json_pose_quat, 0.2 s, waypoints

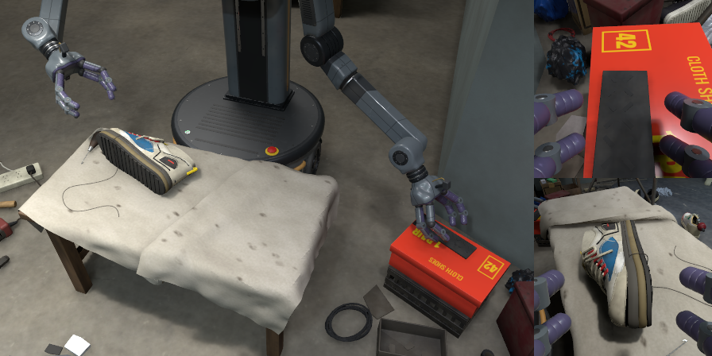R 478 -282 566, 34 81 -48, 92 -39 0, 102, tips 22 -61 176, 22 60 176, -22 60 176, -22 -60 176. L 333 782 244, 33 66 -68, 88 -47 -3, 72, tips 22 46 176, 22 -45 176, -22 -45 176, -22 45 176. Camera 1419 614 1372, -68 -26 -69, -34 94 -1
{"right": {"position": [0.478, -0.282, 0.566], "rotation": [0.280, -0.719, -0.474, -0.425], "gripper": 0.102, "thumb": [0.022, -0.061, 0.176], "index": [0.022, 0.060, 0.176], "middle": [-0.022, 0.060, 0.176], "ring": [-0.022, -0.060, 0.176]}, "left": {"position": [0.333, 0.782, 0.244], "rotation": [0.218, -0.788, -0.466, -0.338], "gripper": 0.072, "thumb": [0.022, 0.046, 0.176], "index": [0.022, -0.045, 0.176], "middle": [-0.022, -0.045, 0.176], "ring": [-0.022, 0.045, 0.176]}}

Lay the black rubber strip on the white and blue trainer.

{"right": {"position": [0.478, -0.282, 0.567]}, "left": {"position": [0.334, 0.783, 0.237], "rotation": [0.216, -0.787, -0.465, -0.343], "gripper": 0.071}}
